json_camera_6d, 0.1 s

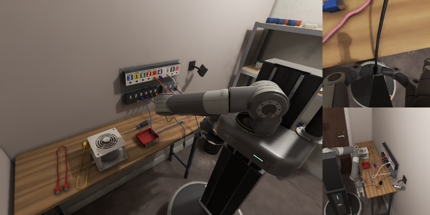R 290 198 1147, -23 63 74, 92 -12 38, 23, tips 0 -24 158, 30 125 157, 0 22 160, -30 125 157. Base. Camera 1562, 7 -83 -55
{"arm": {"position": [0.290, 0.198, 1.147], "rotation": [-0.331, -0.767, 0.550, 0.916, -0.122, 0.381], "gripper": 0.023, "thumb": [0.000, -0.024, 0.158], "index": [0.030, 0.125, 0.157], "middle": [0.000, 0.022, 0.160], "ring": [-0.030, 0.125, 0.157]}, "base": [0.000, 0.000, 0.000]}

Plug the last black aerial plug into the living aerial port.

{"arm": {"position": [0.289, 0.198, 1.150], "rotation": [-0.331, -0.767, 0.550, 0.916, -0.122, 0.381], "gripper": 0.022, "thumb": [0.000, -0.025, 0.158], "index": [0.030, 0.124, 0.158], "middle": [0.000, 0.021, 0.161], "ring": [-0.030, 0.125, 0.157]}, "base": [0.000, 0.000, 0.000]}
